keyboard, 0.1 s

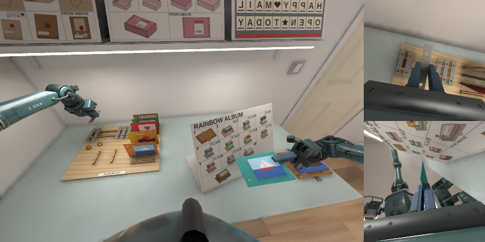R 345 390 256, -97 18 -14, 18 98 1, 4. L -481 394 537, -4 87 48, 99 -2 12, 18. Base. Head 4 39. Camera 558, 0 63 78, 100 0 0

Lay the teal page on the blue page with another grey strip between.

R> x3 L> x9 B 1 -8 0.1
